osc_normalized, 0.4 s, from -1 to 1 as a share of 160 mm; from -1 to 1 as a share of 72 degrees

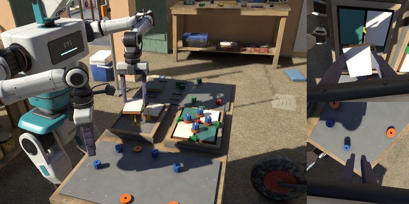R 477 -322 126, 0 0 -100, 60 -80 0, 18. L 428 41 112, 6 -16 -98, 94 34 0, 74. Camera 969 -827 659, -40 78 -48, 90 44 -4

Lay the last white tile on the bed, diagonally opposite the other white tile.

[0.000, 0.000, 0.000, 0.000, 0.000, 0.000, 0.72, -0.113, -0.193, -0.064, 0.002, -0.003, -0.148, -0.01]
